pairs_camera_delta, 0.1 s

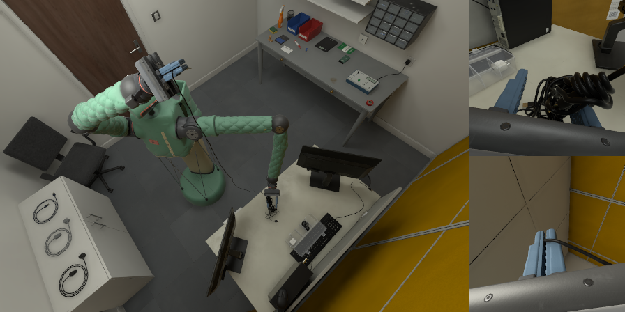R -126 -210 519, 76 -8 -64, 43 80 42, 2. L 280 372 1655, -5 97 -23, -94 3 34, 50. Camera 1815, -10 -45 -89

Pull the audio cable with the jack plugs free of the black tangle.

R: position x=+0 y=+0 z=+0 grip=-2 | L: position x=+0 y=+0 z=+0
